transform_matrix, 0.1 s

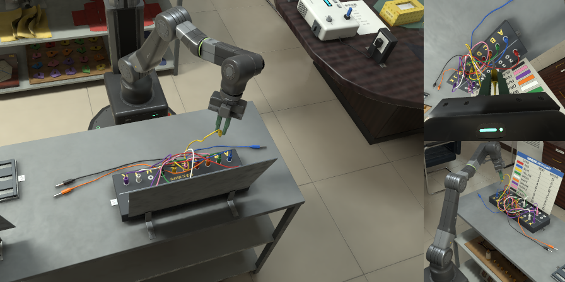R 661 155 240, 20 -16 -97, 61 79 0, 14. Base. Camera 1375 -250 1232, -54 29 -79, 33 94 12
matrix: -0.768 0.609 0.200 0.661 0.588 0.793 -0.159 0.155 -0.256 -0.005 -0.967 0.240; gripper: 0.014
base: 0.000 0.000 0.000

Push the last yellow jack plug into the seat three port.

matrix: -0.795 0.515 0.320 0.699 0.479 0.857 -0.190 0.145 -0.372 0.002 -0.928 0.238; gripper: 0.000
